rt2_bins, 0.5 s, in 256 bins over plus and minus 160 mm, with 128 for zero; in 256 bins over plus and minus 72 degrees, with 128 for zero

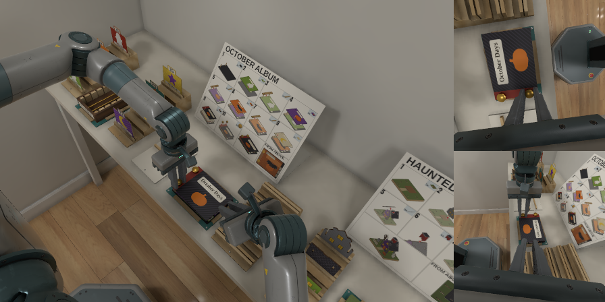R 491 -161 180, 19 66 -73, 96 -27 0, 15. L 507 59 45, 0 0 -100, -100 1 0, 21. Base. Camera 170 -423 922, 47 41 -78, 70 -71 5

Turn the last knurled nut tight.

0 128 128 128 128 128 128 224 128 128 128 128 128 69 235 128 128 128
